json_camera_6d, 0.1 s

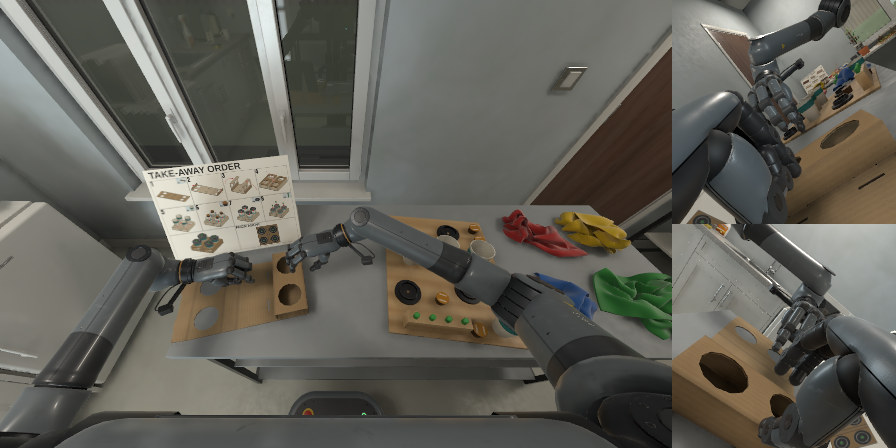R -93 123 643, -45 66 60, -86 -16 -48, 44, tips 17 17 124, 26 77 125, 6 77 125, -15 77 121. L -243 154 634, 62 40 67, -75 56 36, 0, tips 23 -44 81, 23 -46 123, 6 -44 75, -13 -40 67. Base. Head 0 49. Camera 653, 0 -66 -75
{"right": {"position": [-0.093, 0.123, 0.643], "rotation": [0.217, 0.733, -0.645, -0.865, -0.162, -0.475], "gripper": 0.044, "thumb": [0.017, 0.017, 0.124], "index": [0.026, 0.077, 0.125], "middle": [0.006, 0.077, 0.125], "ring": [-0.015, 0.077, 0.121]}, "left": {"position": [-0.243, 0.154, 0.634], "rotation": [0.231, 0.725, -0.649, -0.749, 0.558, 0.356], "gripper": 0.000, "thumb": [0.023, -0.044, 0.081], "index": [0.023, -0.046, 0.123], "middle": [0.006, -0.044, 0.075], "ring": [-0.013, -0.040, 0.067]}, "base": [0.000, 0.000, 0.000], "head": [0.001, 0.849]}

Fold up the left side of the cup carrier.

{"right": {"position": [-0.094, 0.123, 0.643], "rotation": [0.217, 0.733, -0.645, -0.865, -0.162, -0.475], "gripper": 0.044, "thumb": [0.017, 0.017, 0.124], "index": [0.026, 0.077, 0.125], "middle": [0.006, 0.077, 0.125], "ring": [-0.016, 0.077, 0.121]}, "left": {"position": [-0.243, 0.154, 0.634], "rotation": [0.231, 0.724, -0.649, -0.749, 0.559, 0.356], "gripper": 0.000, "thumb": [0.023, -0.045, 0.081], "index": [0.023, -0.045, 0.123], "middle": [0.006, -0.044, 0.075], "ring": [-0.013, -0.040, 0.067]}, "base": [0.000, 0.000, 0.000], "head": [-0.001, 0.850]}
